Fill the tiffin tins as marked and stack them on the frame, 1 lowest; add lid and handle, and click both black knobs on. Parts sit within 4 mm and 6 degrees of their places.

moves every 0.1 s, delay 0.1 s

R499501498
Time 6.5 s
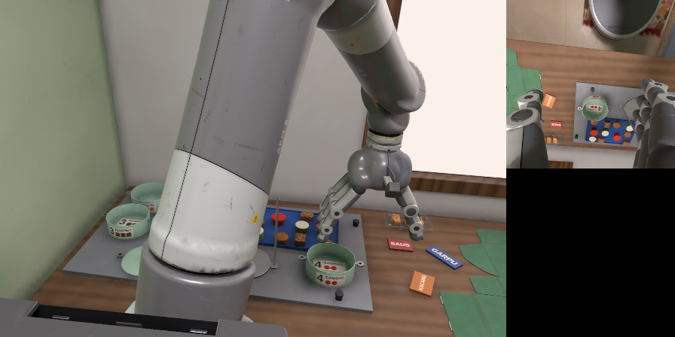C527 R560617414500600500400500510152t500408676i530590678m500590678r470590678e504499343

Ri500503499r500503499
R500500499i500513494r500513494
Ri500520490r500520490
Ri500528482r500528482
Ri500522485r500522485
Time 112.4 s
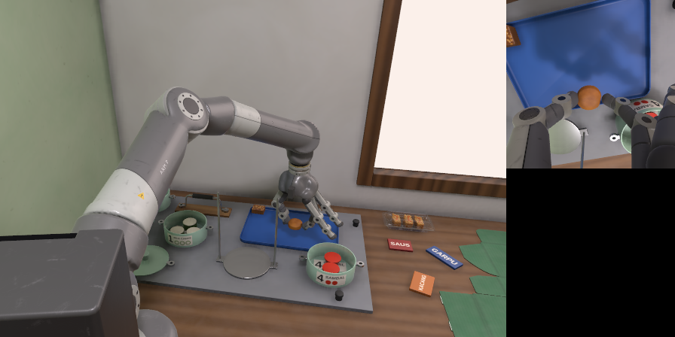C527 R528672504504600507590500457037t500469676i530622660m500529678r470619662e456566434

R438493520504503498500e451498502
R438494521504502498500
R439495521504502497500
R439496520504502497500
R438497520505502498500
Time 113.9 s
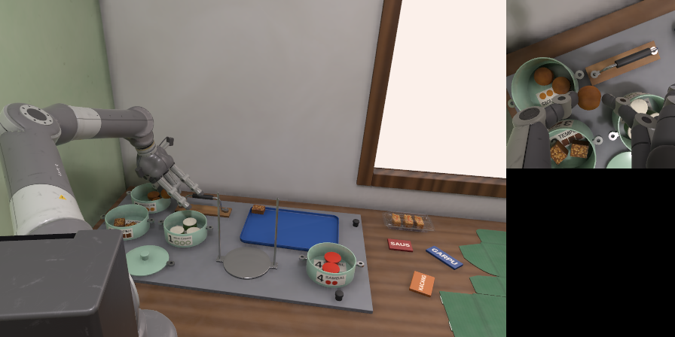C527 R422669539521593530582499443037t500469676i530622660m500529678r470619662e392580421

R452512515504501498500
R472518508
R490522502502500500500t500501500r500505496
R501514500t500499500i500501499m500500499
Rt500497500i500502498m500503500
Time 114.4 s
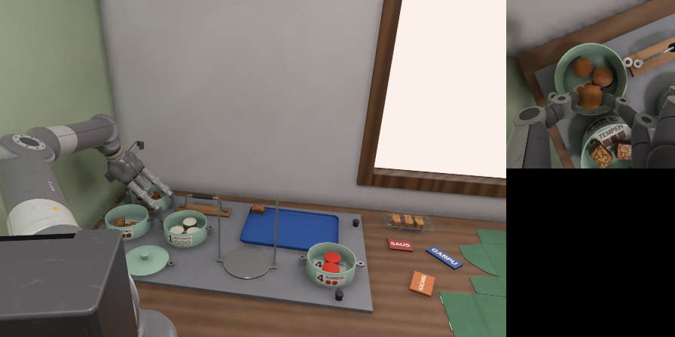C527 R408678544524591533581500442037t500469676i530622660m500529678r470621661e389591422

R501499498500500500500t500495500i500503497m500505500r500504496
hold
Ri500504496r500503497
hold
Rt500498500i500504496m500502500r500503497
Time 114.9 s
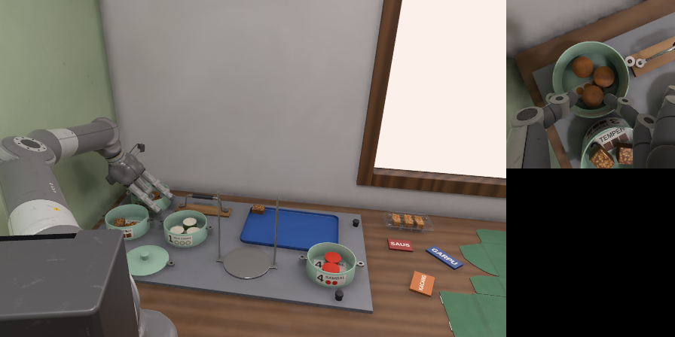C527 R408677544524591533581500442045t500465675i530621660m500533678r470620661e389591422

Ri500503497m500503500r500503497
Rt500498501
Rt500498501r500503497
R501498498t500496501m500505501
R505487498500499501500t500495501i500503497r500503497
R513476497500498501500t500496500m500505500r500503497
R532476496499496501500t500499500m500501500r500503497
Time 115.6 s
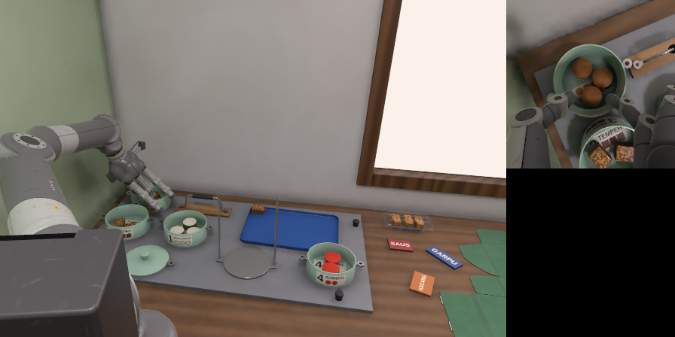C527 R412671544522592533583500444054t500460676i530620662m500538678r470618663e390587421

R549484496497495502500t500501500i500503497m500499500r500503497
R559490497497494502500m500498500
R561493496497493502500i500503497e535492518
R561496494497494502500i500503497
R562498495497494502500i500503497
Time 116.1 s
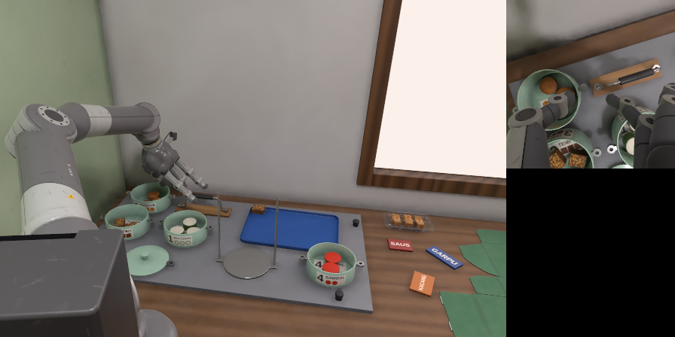C527 R441666543516594530588500453052t500461676i530617663m500536678r470616665e404575427

R562500495497493502500i500503497
R562501495497493501500i500504496
R561503495497494501500
R561504496497494502500i500506495
R561506495497494502500
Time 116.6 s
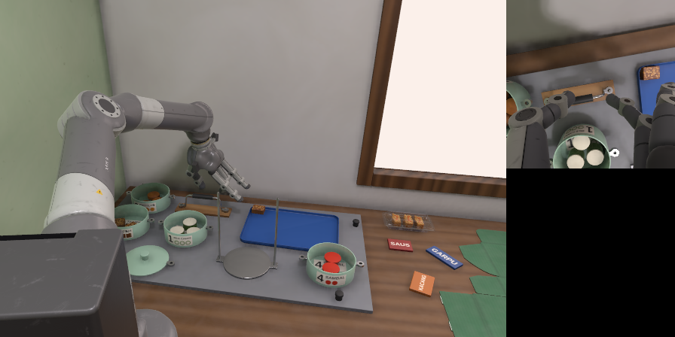C527 R474668542510596526594500465052t500462676i530616665m500536678r470616665e428573435

R561508495497494501500
R557510495497494501500i500505496
R552511495497494501500i500505496
R540512495498496501500i500505496
R526512496499497501500i500505496
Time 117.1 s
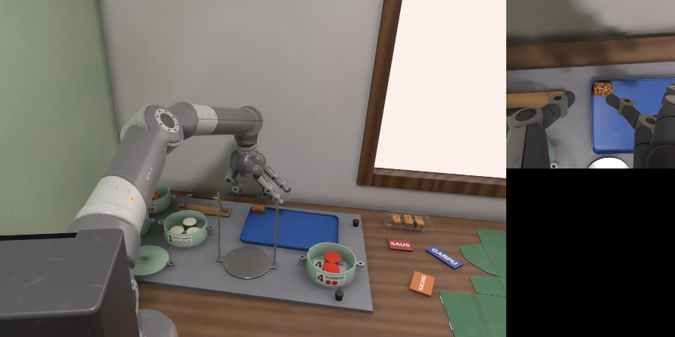C527 R504673541505598520597500475052t500462676i530622660m500536678r470616665e454583439

R512507497
hold
hold
Ri500502498
R500502498t500502499m500499499r500509492
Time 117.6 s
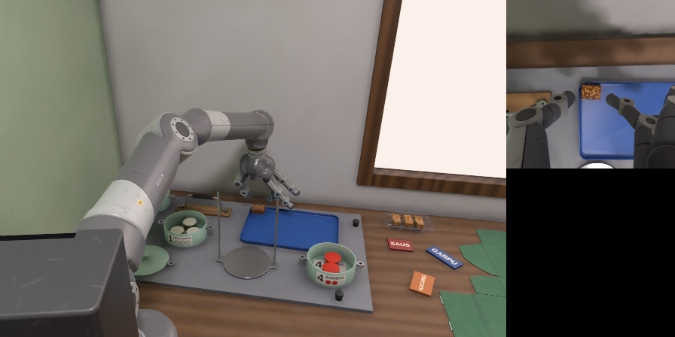C527 R507675541504598520597500477051t500462676i530623659m500536678r470616665e457585440

R500511498m500498500r500506495
R500521498r500505496
R500522498
R499516498i500503497r500505496
R494507499r500505496
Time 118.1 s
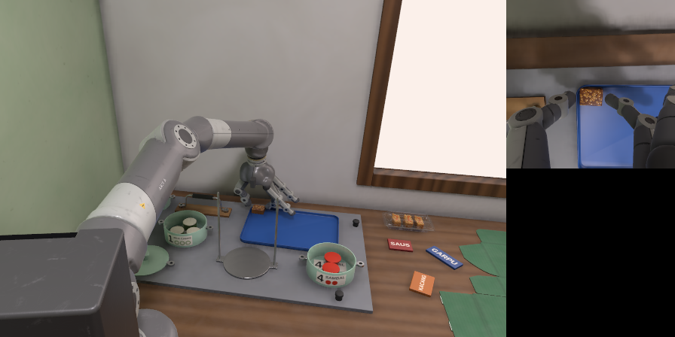C527 R507683541504598520597500477048t500463676i530623659m500535678r470621661e458590440

R490502500r500504496
R488500501
R489500500r500503498
R493500499r500504496
R498497498r500503497
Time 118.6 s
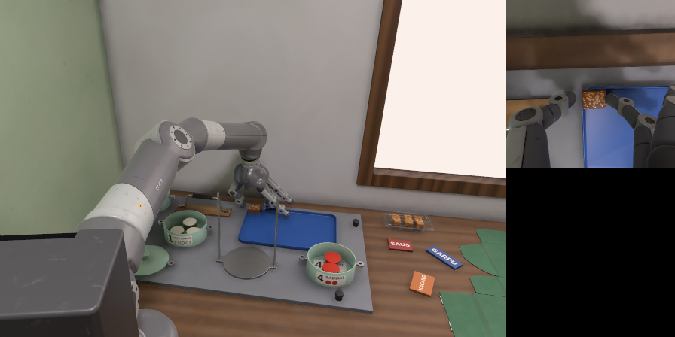C527 R502684542505598520597500477048t500464675i530622659m500535678r470623658e455590441

R502489497
R503482497m500499499e504507500
R502487497e504511501
R499496497e505512501
Re507512501
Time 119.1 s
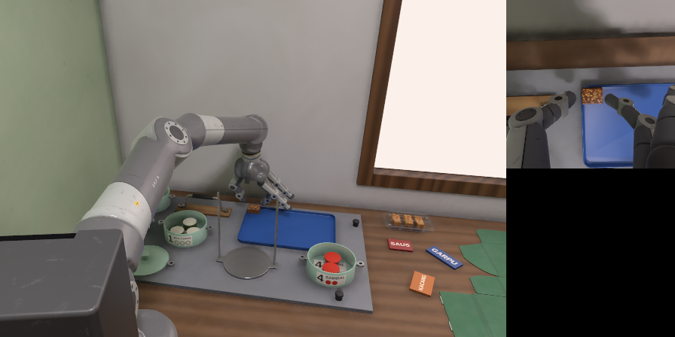C527 R502679542504598520597500477047t500464675i530622659m500534678r470625657e454588440

R500499498
hold
R500501498500499500500
R501506496500496500500
R502511495500493500500
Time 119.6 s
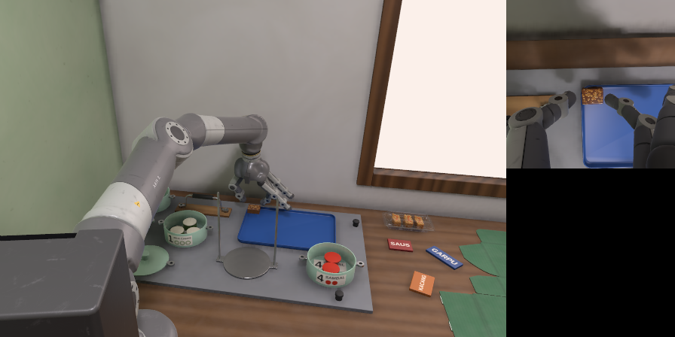C527 R503681542504598520598500481047t500464675i530622659m500534678r470625657e455588440

R502515495500495500500
R501515497501498500500
R500510497
hold
Rm500501501
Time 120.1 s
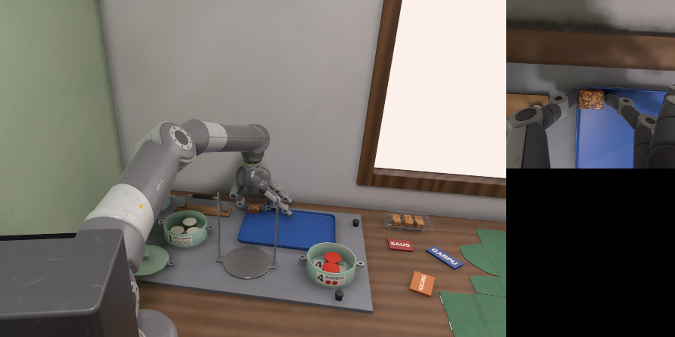C527 R503686541503598521599500484047t500464675i530622659m500534677r470625657e456590441

Rt500503501i500502498m500497501
Rt500511500m500489500
Rt500501500m500499500r500498501
Rt500502500i500501499m500498500r500497503
Rt500502500m500499500r500497503
hold
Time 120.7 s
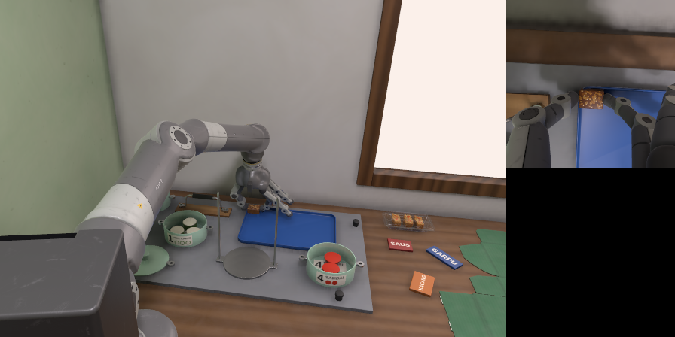C527 R503685541503598521599500484040t500467676i530621661m500530678r470623658e456590441

Rr500498502
Ri500502498
hold
Rr500500499
hold
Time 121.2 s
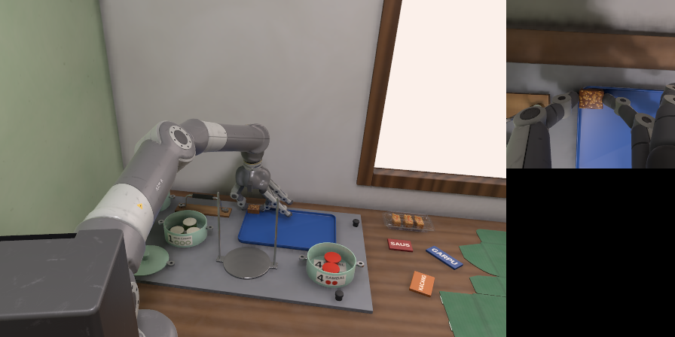C527 R503685541503598521599500484038t500468676i530619662m500529678r470620661e456590441

R500498498
R500488498
R497477497
R484474491501501499500m500498499
R472477486501503498500t500502499
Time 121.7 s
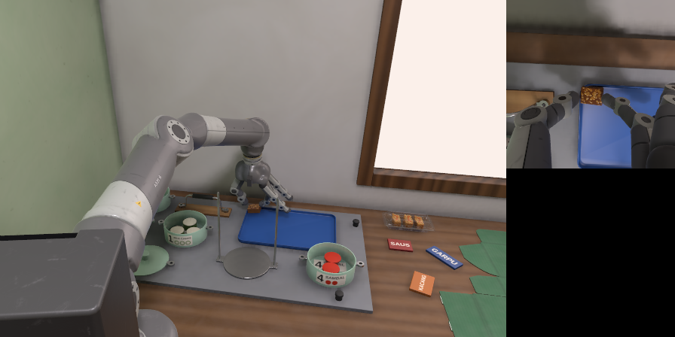C527 R499677539504598522599500483035t500470676i530619662m500528678r470616664e451583439

R461481482501504498500t500504500i500506495m500497500r500508493
R453485479502505498500t500505500m500496501
R446487477502505497500
R441489478502505497500t500501500m500499500
R438491481502506497500t500501500m500498500r500505496e444492482
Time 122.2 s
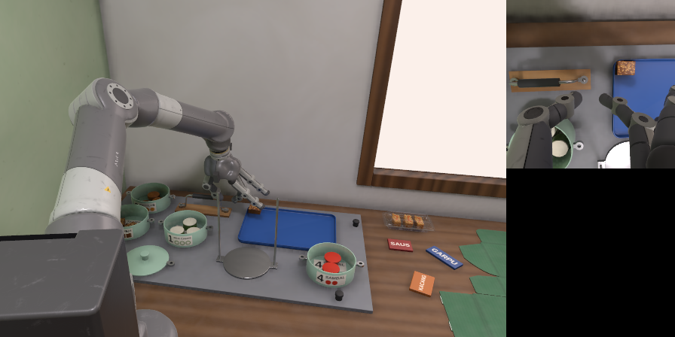C527 R475670529509596525597497475027t500474676i530624658m500524678r470621660e424563429

R452494486501505498500m500499500
R476498494500502499500i500501499
hold
hold
hold
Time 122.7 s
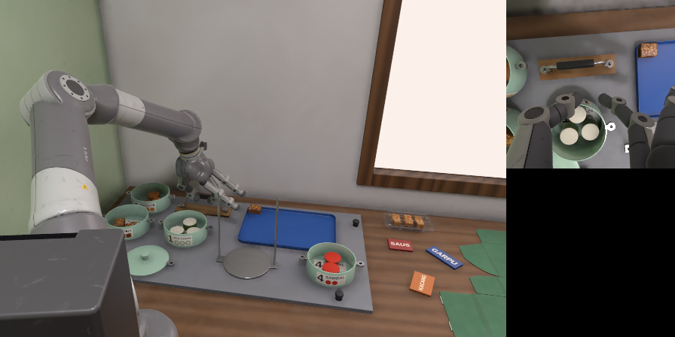C527 R462668525513596526595495470026t500474676i530623658m500523678r470625657e412561424

R512497502t500498500i500502498m500502500
R528495507499500501500t500489500m500511500
R540494512498501502500
R546495515498501502500
R550501516499501503500
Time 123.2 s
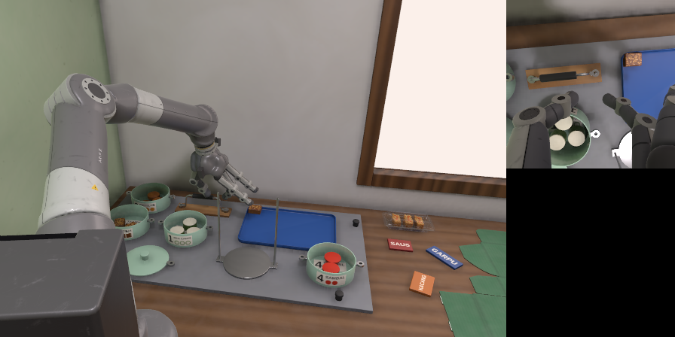C527 R478666531511597523595496470044t500465676i530623659m500533678r470625657e425565431

R553507517499500503500
R550513515499500503500
R543516513499500502500
R531518508499501501500
R519517505500501501500
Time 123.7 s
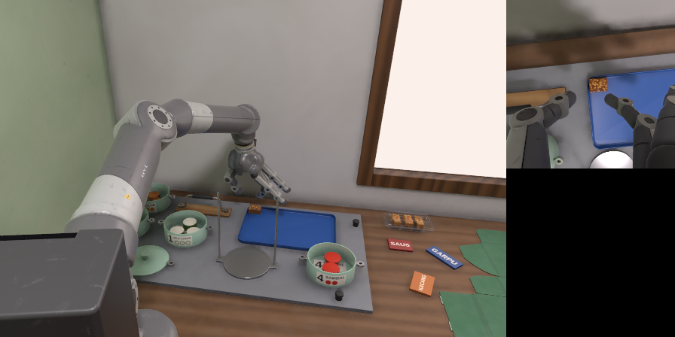C527 R502672540507598519595499469047t500464676i530623659m500534678r470625657e451582439

R509510502
hold
hold
hold
R499510498
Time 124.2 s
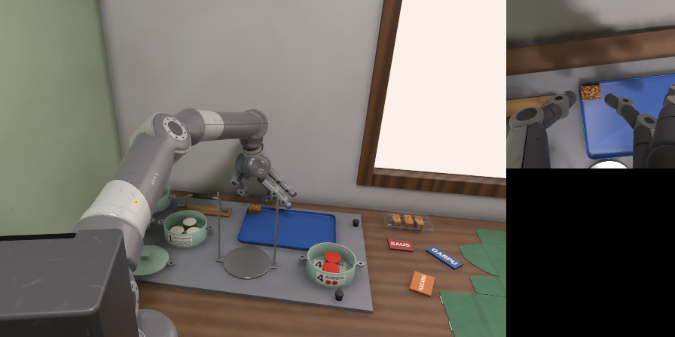C527 R504675541507598519595500469047t500464676i530623659m500534678r470625657e454585440

R499518498
R500519498
R501513497
R505506495
R509502494
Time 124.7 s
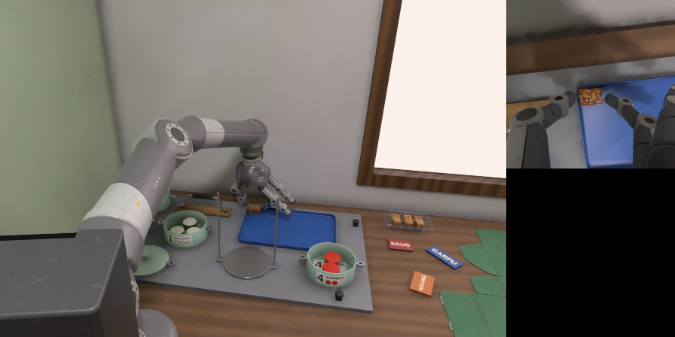C527 R505683541507598519595500469047t500464676i530623659m500534678r470625657e455589441

R512500493
R513500493
R513499493
R512500493
R512500493
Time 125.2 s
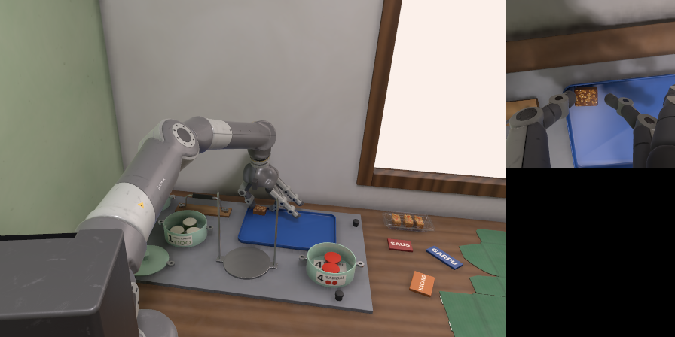C527 R512683539507598519595500469047t500464676i530623659m500534678r470625657e459589440

R511500494
R507499496
R500498497
R494493499
R492488501
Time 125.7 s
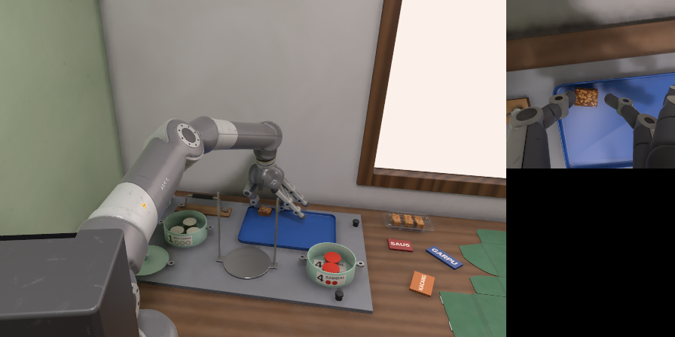C527 R514681538507598520595500469047t500464676i530623659m500534678r470625657e460588440

R494490500
hold
hold
hold
hold
R500508497501501500500
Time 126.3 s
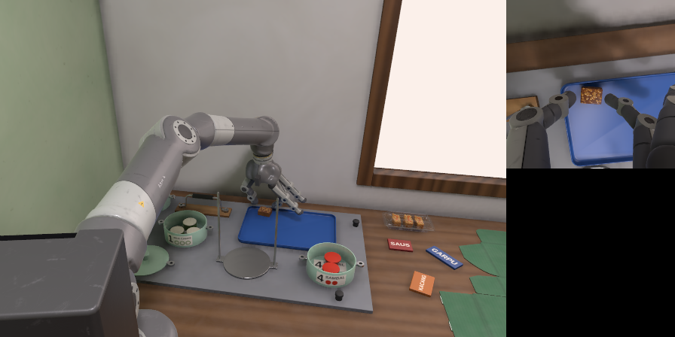C527 R512679538507598520595500468047t500464676i530623659m500534678r470625657e459587440

R500516496501502500500
R500517496
R500511497
R500506497
hold
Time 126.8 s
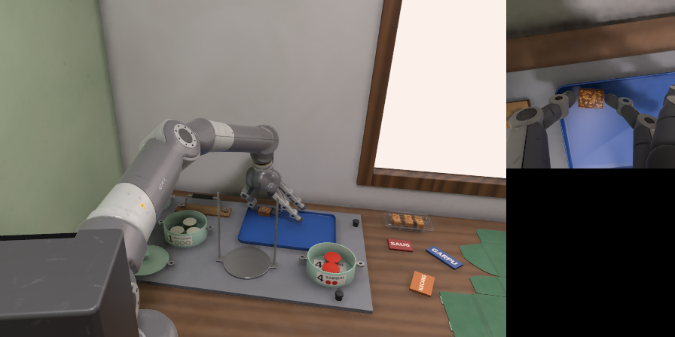C527 R513685538507598520594500467047t500464676i530623659m500534678r470625657e459589440

hold
R499501498t500504500i500502498m500495500
Rt500508500m500493500
Rt500501500i500501499m500498500r500498502
Rt500502500i500501499m500498500r500497502
Rt500502500i500501499m500498500
Ri500501499r500498501
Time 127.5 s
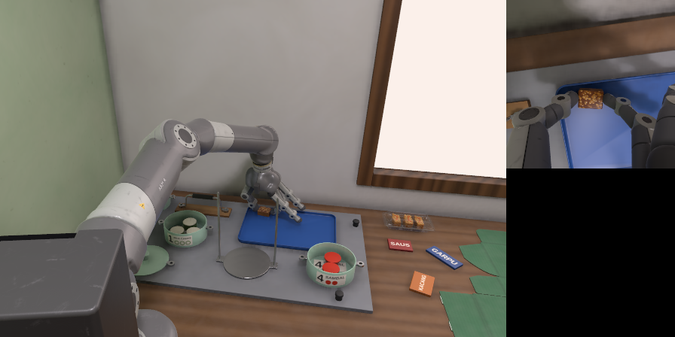C527 R512685538507598520594500467039t500467676i530621660m500530678r470623659e459589440

Rr500499501
Rm500498499
hold
R500499498i500502498r500499501
R500489498e503510502
R497478497
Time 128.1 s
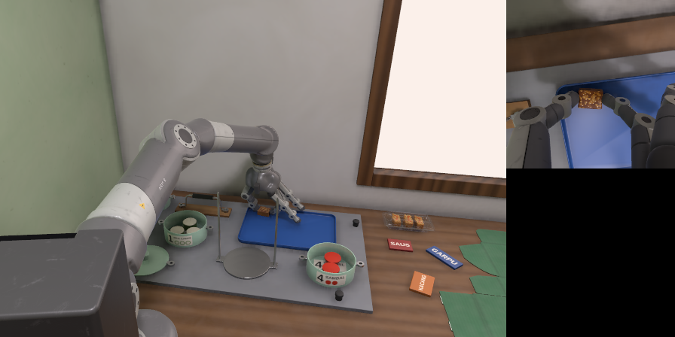C527 R512685538507598520594500467036t500469676i530619662m500528678r470621660e458589440

R483473492501501499500
R467474486501502498500
R452479481501502498500
R444484479501502497500
R442488480502502497500
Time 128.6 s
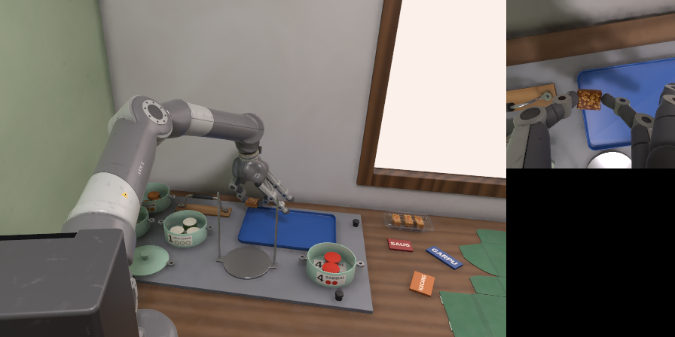C527 R497673531509597522593499464036t500469676i530618663m500528678r470621660e436569435

R440490482502502497500
R439492484501502497500e448494484
R438493487501502497500e450501484
R438495490501502497500e453505484
R439496491501502497500e456508483
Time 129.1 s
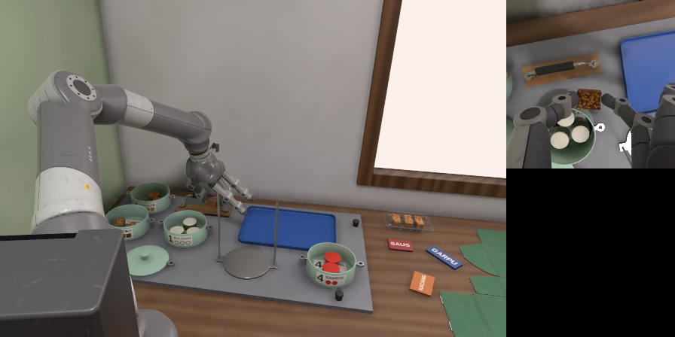C527 R460667522516595526592495460036t500469676i530618663m500528678r470621660e407560422

R438498493501502497500e458514484
R438499495501502498500e461518484
R438501498502502498500e464522486
R438503500502502497500
R440504502502502497500
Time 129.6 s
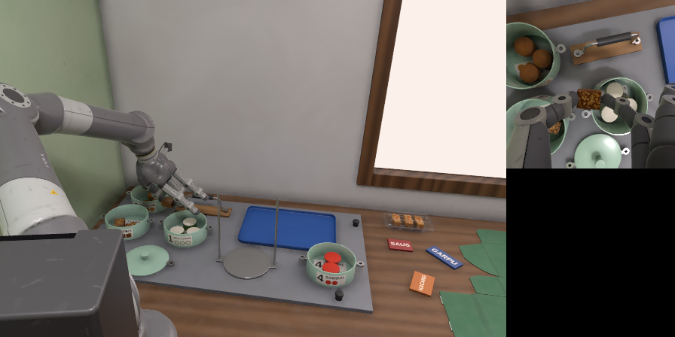C527 R430667519521594528590493456036t500469676i530618663m500528678r470621660e385566409

R446505503501502498500
R459507503501501499500
R472508502501501499500
R485506500
hold
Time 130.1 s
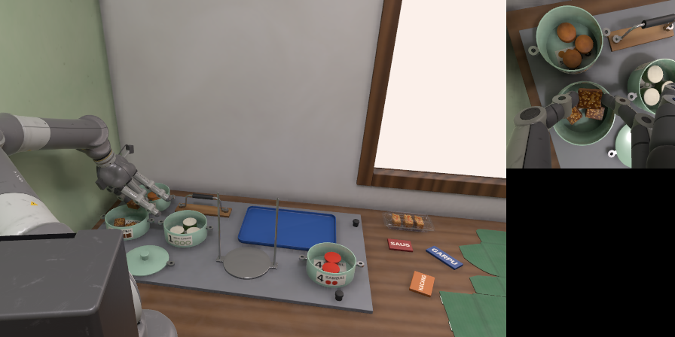C527 R406670521526592529588490453036t500469676i530618663m500528678r470621660e376575405

hold
hold
hold
hold
R501500499
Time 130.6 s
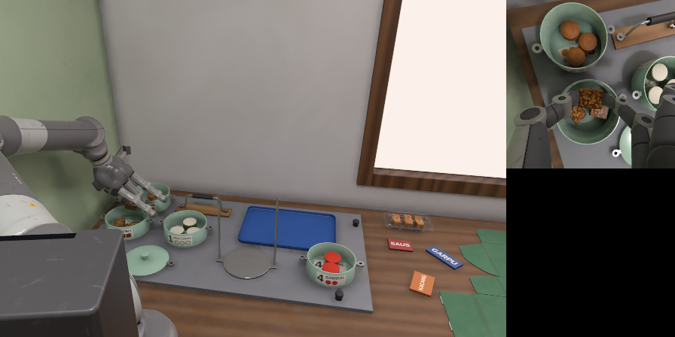C527 R406670521525592529588490454036t500469676i530618663m500528678r470621660e376575405

R501500499
R501500499
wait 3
R499511500500494500500
R498521500500489500500
R500525500501492500500
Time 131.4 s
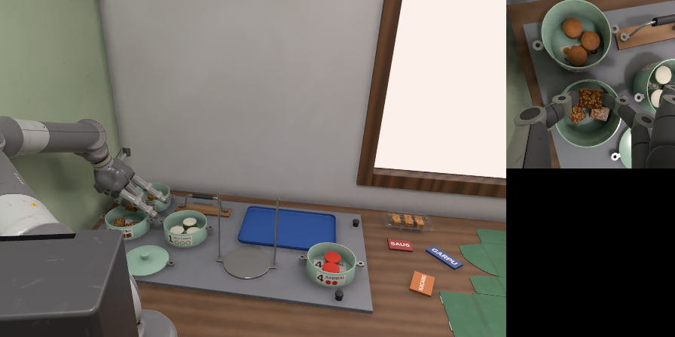C527 R406676521522592531592490462036t500469676i530618663m500528678r470621660e377575406

R500522499i500505496
R499513498t500500499m500501500r500501499
R500503499t500498500m500503501r500503498
R500499499500500500500t500496500i500505496m500504500r500504497
Rt500496500m500504500
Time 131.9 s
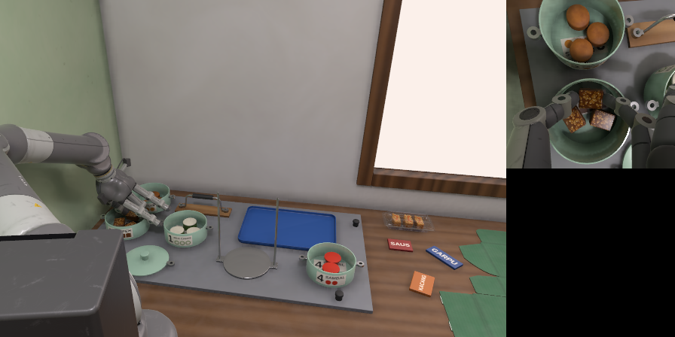C527 R406681521522592532593490463040t500467676i530623659m500531678r470624657e377577407

Rt500496500
Rt500496500
hold
Rm500503500
Rt500497500
Rr500501499
Rt500497501m500503501
Rt500497501
R501499499t500492501m500508501
R502488499t500482500m500518500
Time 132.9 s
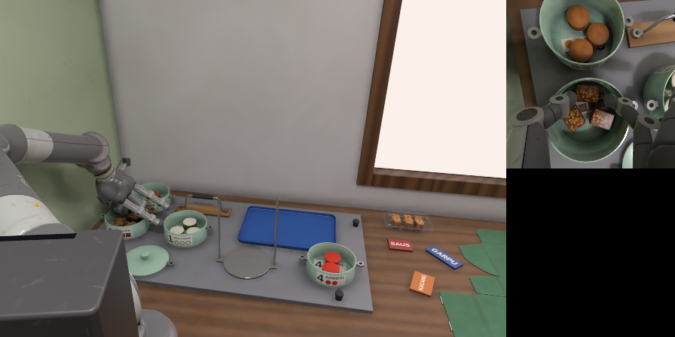C527 R406680521522592532593490463047t500464676i530625657m500534678r470623658e377577407

R505476498499502501500t500471499m500529499
R515473494497506503500t500467498m500534498
R527478490494511505500t500465497m500529498
R541483486492515507500t500473499m500523500
R550485483491517509500t500483501m500518501
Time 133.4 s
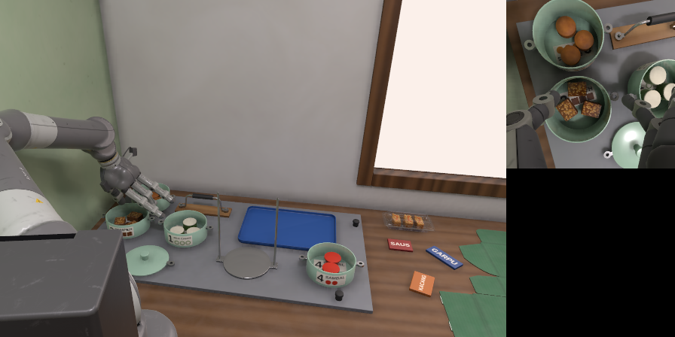C527 R417668518520596521587493450129t500423675i530625657m500575677r470623658e384569409

R555490481491519510500m500511501
R556496481492519511500t500494501
R552503482493518511500e538504528
R546507484494516510500t500498500
R534512488496512508500
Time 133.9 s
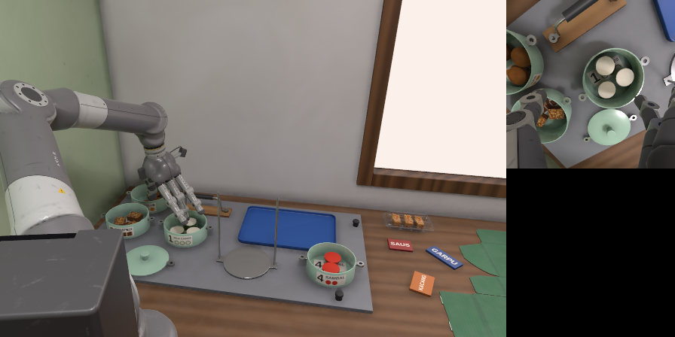C527 R443667509506600504568499426151t500412676i530625657m500586678r470623658e402564420

R522513491498508505500
R511508494499504502500
hold
hold
hold
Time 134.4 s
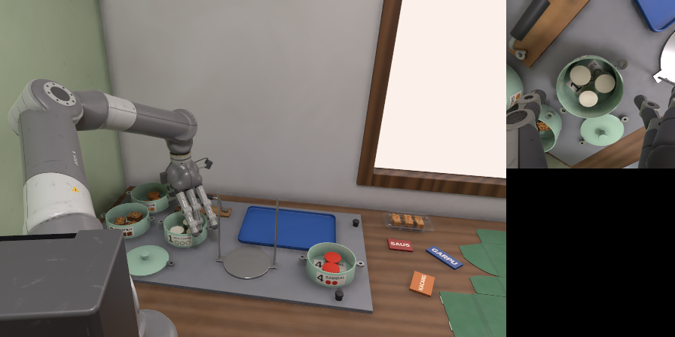C527 R451671507500600501560501420150t500412676i530625657m500586678r470623658e406564423

hold
Rt500499500i500495504r500497502
Rt500497500i500484512m500502500r500487510
Rt500496500i500473518m500504500r500478515
Rt500496500i500471517m500504500r500475514
Rr500483508
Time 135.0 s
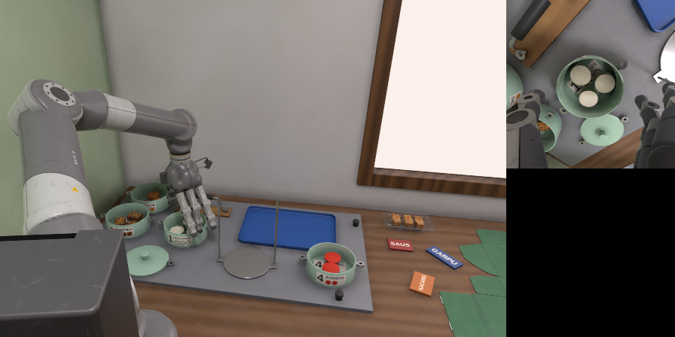C527 R451671507500600501560500420152t500409676i530606670m500589678r470603673e406564423

hold
Rr500497500
hold
R500502499t500504500i500495500m500496500r500496500
R500508499500502500500t500505500i500494500m500495500r500495500
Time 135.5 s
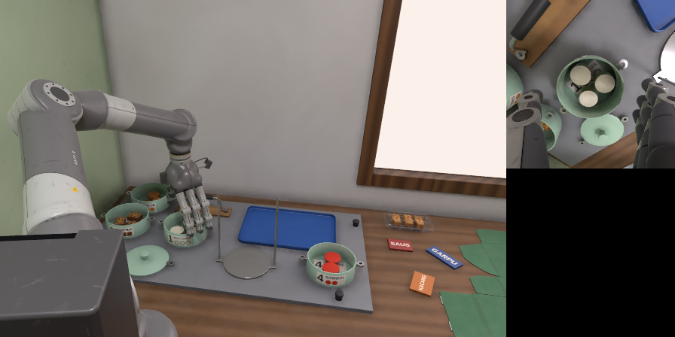C527 R451671507500600501560500420152t500409676i530588678m500588678r470588678e406565423

R501515499i500495500m500495500
R501518499500502500500t500503500i500499500m500499500r500499500
R500517499t500504502i500497501m500498501r500498501
R499514499t500502500i500498500m500498500r500498500
R500511499t500505502i500496501m500497501r500497501
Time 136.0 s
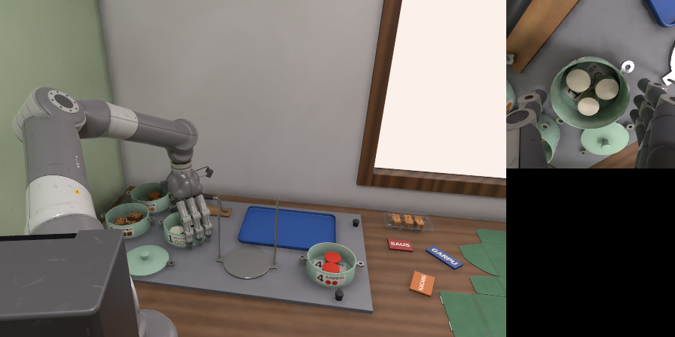C527 R451679507500600500557500418147t500414677i530584679m500584679r470584679e406569426

Rt500513504i500493502m500493502r500494502
Rt500499499i500501499m500500499r500500499
Rt500503500i500498500m500499500r500499500
Rt500495496i500501498m500502498r500502498
R500501499t500506498i500491499m500492499r500493499
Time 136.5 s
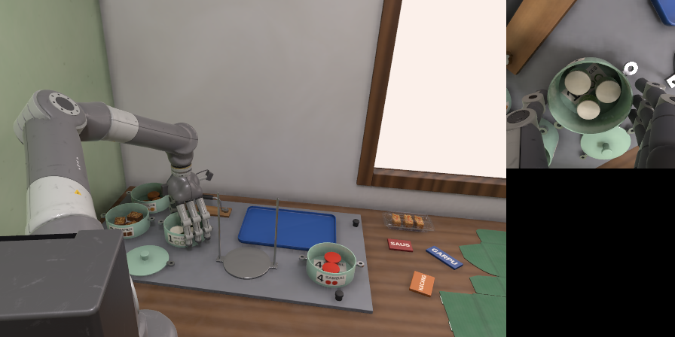C527 R451681507500600500557500418139t500419678i530580679m500581679r470581679e406570426

Rt500508498i500490499m500490499r500491499
Rt500510500i500488500m500489500r500490500
Rt500504500i500495500m500495500r500489500
Rt500495500i500494500m500501500r500491500
Ri500499500r500496500
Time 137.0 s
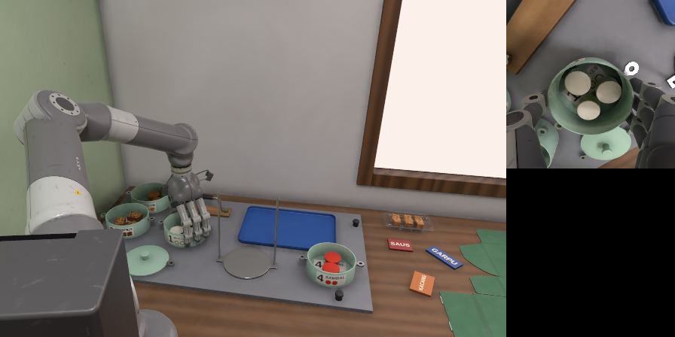C527 R451681507500600500557500418128t500423676i530568678m500574678r470568678e406570426

Rt500505501i500497501m500496501r500501500
Rt500515502i500494501m500491501r500496501
Rt500523503i500489501m500487502r500491501
Ri500489501r500489501
Rt500522501i500486500m500485501r500487500
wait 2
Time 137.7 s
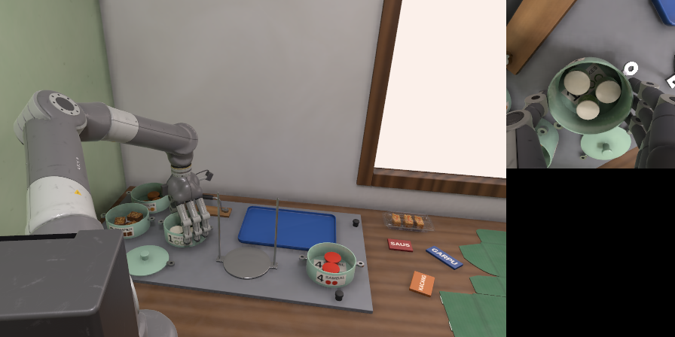C527 R451681507500600500557500418125t500423676i530565678m500572678r470566678e406570426

Rt500523502r500489501
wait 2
R500489499
R501478499
R507466498
R514458497
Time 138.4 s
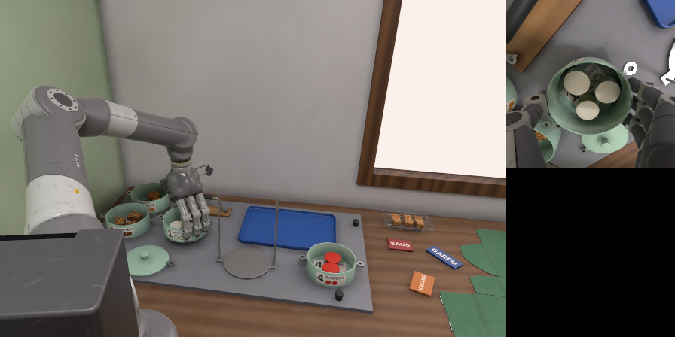C527 R453670507500600500557500418125t500423676i530565678m500572678r470566678e407565424

R525454497
R534453497
R540455496e526491506
R541457495
R541458492500499500500
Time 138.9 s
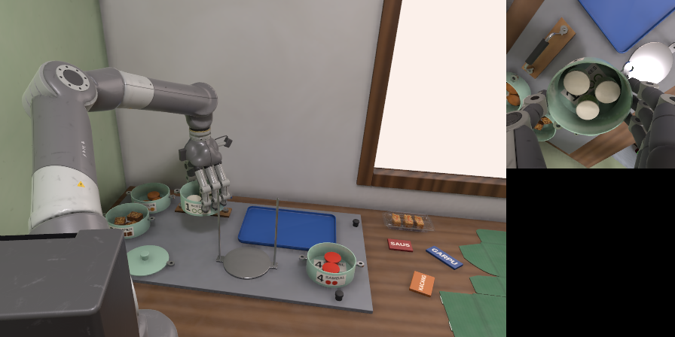C527 R472646506500600500558500418125t500423676i530565678m500572678r470566678e417554423

R541457489
R539456484
R536457479
R532461470
R527468460
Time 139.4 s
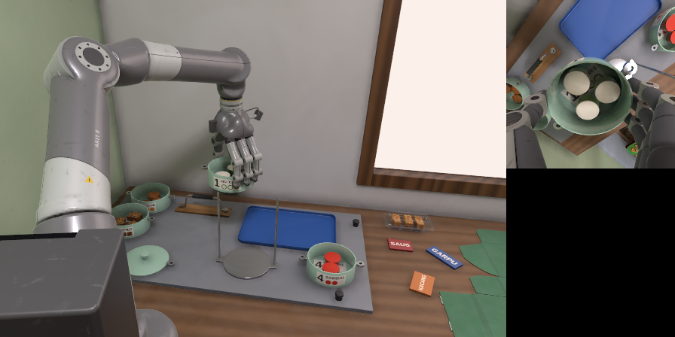C527 R491625497500600501558501419125t500423676i530565678m500572678r470566678e429542417

R520479453
R514490452
R508502461
R505509473
R502508487
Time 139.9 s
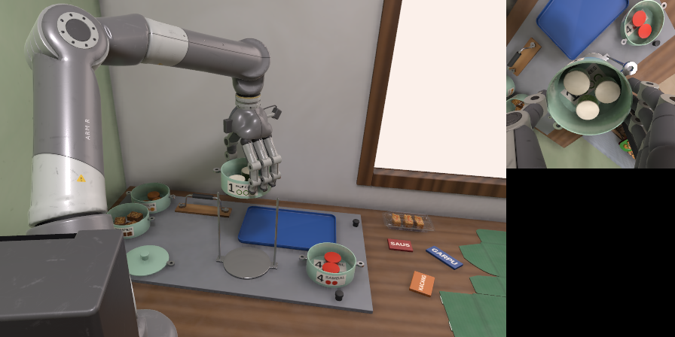C527 R499621476500600501558501419125t500423676i530565678m500572678r470566678e429531405

R500503495
hold
Re498510511
hold
hold
